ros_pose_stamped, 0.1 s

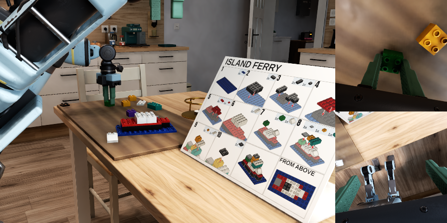R 419 -199 371, 0 0 -100, 0 -100 0, 110. L 441 567 35, 0 0 -100, 47 -88 0, 31. Base. Camera 190 -823 341, 34 91 -25, 94 -35 0
right_pose: {position: {x: 0.4191, y: -0.1987, z: 0.3709}, orientation: {x: -1.000, y: 0.000, z: 0.000, w: 0.000}}
right_gripper: {position: 0.1100}
left_pose: {position: {x: 0.4414, y: 0.5670, z: 0.0347}, orientation: {x: 0.971, y: 0.241, z: 0.000, w: 0.002}}
left_gripper: {position: 0.0309}
base: {forward: 0.0000, left: 0.0000, turn_left: 0.000}

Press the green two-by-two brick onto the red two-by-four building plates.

right_pose: {position: {x: 0.4194, y: -0.1985, z: 0.3707}, orientation: {x: -1.000, y: 0.000, z: 0.000, w: 0.000}}
left_pose: {position: {x: 0.4416, y: 0.5669, z: 0.0348}, orientation: {x: 0.971, y: 0.241, z: 0.000, w: 0.002}}
left_gripper: {position: 0.0194}
